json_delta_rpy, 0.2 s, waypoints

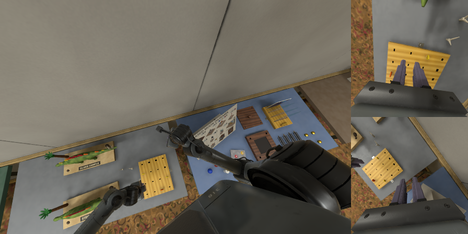R 325 -69 321, 21 21 -96, 70 -71 0, 18. L 203 237 111, 0 0 -100, 96 -28 0, 23. Base. Camera 206 -31 996, 30 -20 -93, -56 -83 0

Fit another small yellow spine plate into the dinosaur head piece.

{"right": {"position": {"x": -0.1, "y": 0.2, "z": -0.4}, "rotation": {"roll": -0.3, "pitch": -0.3, "yaw": 0.4}}, "left": {"position": {"x": -14.0, "y": -49.6, "z": -15.0}, "rotation": {"roll": 0.2, "pitch": 0.0, "yaw": 1.9}}, "base": {"forward": 0.1, "left": 0.5, "turn_left": 0.0}}
